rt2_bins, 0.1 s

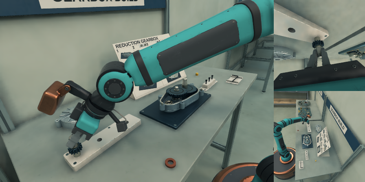R 572 504 75, 47 46 -75, -70 71 0, 14. Camera 181 633 382, 62 -66 -42, -75 -65 -8

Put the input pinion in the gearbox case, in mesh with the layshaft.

0 128 126 137 127 128 126 255
